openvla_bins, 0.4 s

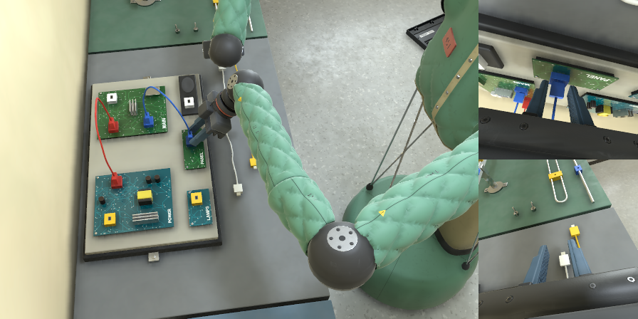R -52 -330 1495, -8 -25 96, 99 -9 6, 32. L -117 -64 1334, -64 51 58, 13 81 -57, 32. Base. Camera 1131, -1 -57 -82

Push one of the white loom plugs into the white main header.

129 145 153 128 128 128 74 153 117 109 112 154 131 74 128 128 128
